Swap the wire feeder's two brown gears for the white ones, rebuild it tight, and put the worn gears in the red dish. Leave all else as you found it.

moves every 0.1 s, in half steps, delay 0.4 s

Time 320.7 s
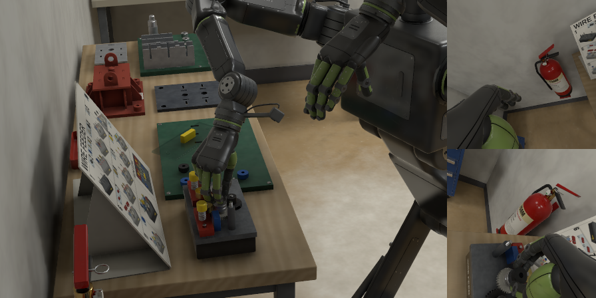C528 R495696573500600500449500414018t515531624i523562626m506565625r490542557l479541552e487616662 L545620520501600501584499554096t515512623i521394624m504394625r487393622l472396602e622605494

R500500500500610500500i499497499
R500500500500614500500
R499498502500614500500t502509498i499496499
R499498502500614500500t502511497i499495498m500494498
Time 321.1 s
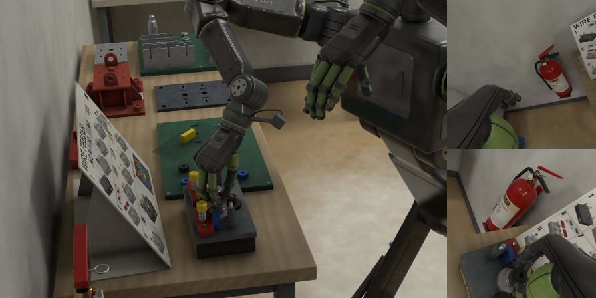C528 R494696573501600500418501443018t515531624i524562626m506565625r490543556l478542551e487617650 L545620520501600501584499554096t515512623i521394624m504394625r487393622l472396602e622605494

R499500502501616498500t502512497m500493498e524526425
R498498504501616498500
R498498504501614498500t502513497e524516445
R498498504500614500500i499494498e520514459
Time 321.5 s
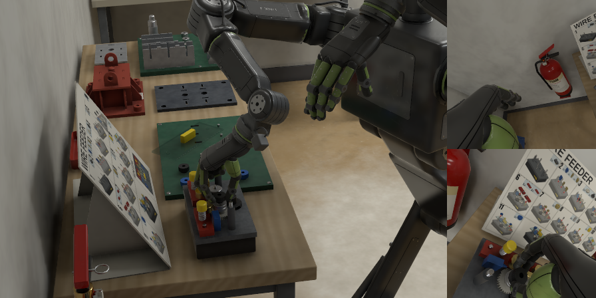C528 R493696573501600499403501522018t515530624i523562625m506565625r490543556l478542551e491621631 L545620520501600501584499554096t515512623i521394624m504394625r487393622l472396602e622605494

R500498504498614499500t502512497i499495499e516508468
R499498506498614499500t502510497m500494498
R499498506498614499500t501508498i499496499m500495498
R499500506498614499500t501506498i500497499m500496498e488524512
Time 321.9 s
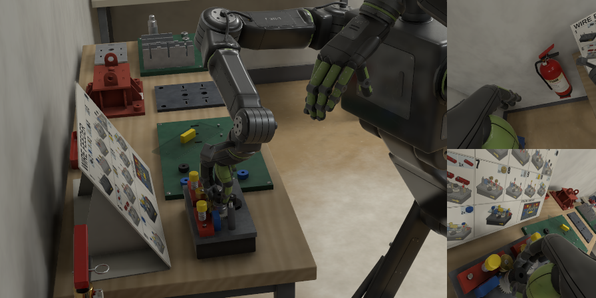C528 R493697573501600500453501588017t515531624i523562625m506565625r490543556l478542551e496625620 L545620520501600501584499554096t515512623i521394624m504394625r487393622l472396602e622605494

R502498505498614499500t501505499l500500501
R502498505498614499500t501504499i500498500m500497499r500499502l500499502
R502498505498614499500t501507498i499497499m500495498
R502498505498614499500t501509498i499496499m499494498r499500500l501500500
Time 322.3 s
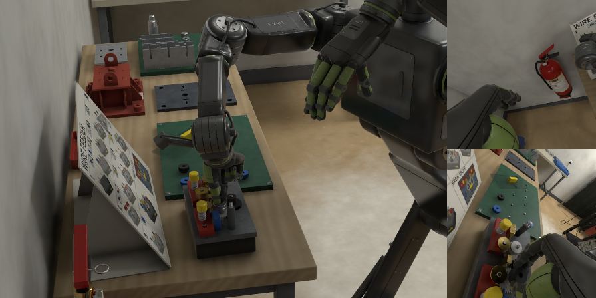C528 R492696573501600499536501593018t515531624i523562625m507565625r490543556l478542551e495628620 L545620520501600501584499554096t515512623i521394624m504394625r487393622l472396602e622605494

R502498505498616499500
R503498503498614499500
R503498503498614499500m500494498r500500499l500500499
R503498503498616499500
